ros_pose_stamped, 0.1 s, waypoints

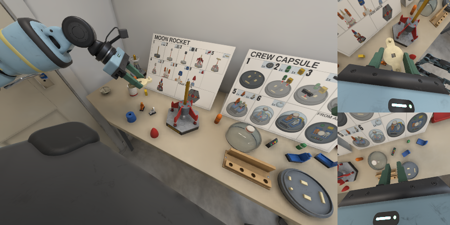R 548 -240 248, 26 0 -97, 0 -100 0, 18. L 478 328 190, 35 -53 -77, -83 -56 0, 53. Base. Camera 196 38 444, 57 32 -75, 49 -87 0
right_pose: {position: {x: 0.5483, y: -0.2397, z: 0.2477}, orientation: {x: -0.991, y: -0.001, z: -0.132, w: 0.002}}
right_gripper: {position: 0.0179}
left_pose: {position: {x: 0.4784, y: 0.3279, z: 0.1900}, orientation: {x: 0.830, y: -0.442, z: 0.299, w: 0.162}}
left_gripper: {position: 0.0528}
base: {forward: 0.0000, left: 0.0000, turn_left: 0.000}

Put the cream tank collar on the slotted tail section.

right_pose: {position: {x: 0.5479, y: -0.2395, z: 0.2475}, orientation: {x: -0.992, y: 0.000, z: -0.130, w: 0.005}}
left_pose: {position: {x: 0.4968, y: 0.2532, z: 0.2314}, orientation: {x: 0.708, y: -0.620, z: 0.253, w: 0.224}}
left_gripper: {position: 0.0470}
base: {forward: 0.0005, left: 0.0001, turn_left: 0.000}
